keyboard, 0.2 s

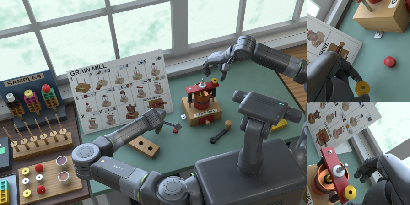R 177 1161 1097, 0 100 0, -80 0 60, 46, tips 15 17 125, 23 78 125, 6 78 125, -10 40 65, -21 39 59. L -68 1349 982, -13 99 3, -27 0 -96, 13, tips 15 -26 124, 15 -64 125, 7 -45 63, -10 -42 56, -22 -42 51. Base. Camera 1387, -5 77 64, 100 7 0

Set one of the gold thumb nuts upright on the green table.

R> x1 L> a2 k3 l8 x13
